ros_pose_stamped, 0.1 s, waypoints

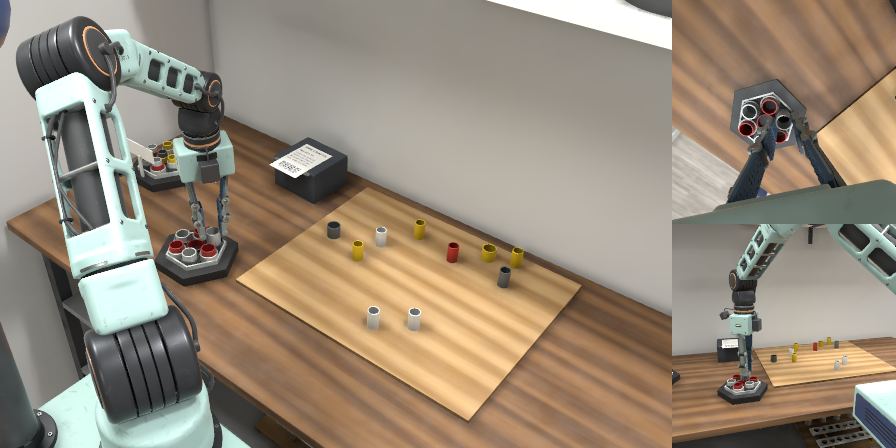R 433 363 75, 0 0 -100, 87 -49 0, 26. Base. Camera -261 -518 907, 61 51 -60, 65 -76 1
pose: {position: {x: 0.4327, y: 0.3627, z: 0.0747}, orientation: {x: -0.863, y: -0.505, z: -0.001, w: 0.000}}
gripper: {position: 0.0260}
base: {forward: 0.0000, left: 0.0000, turn_left: 0.000}

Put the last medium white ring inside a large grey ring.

pose: {position: {x: 0.4327, y: 0.3627, z: 0.0704}, orientation: {x: -0.863, y: -0.504, z: -0.002, w: 0.000}}
gripper: {position: 0.0213}
base: {forward: 0.0000, left: -0.0001, turn_left: 0.000}
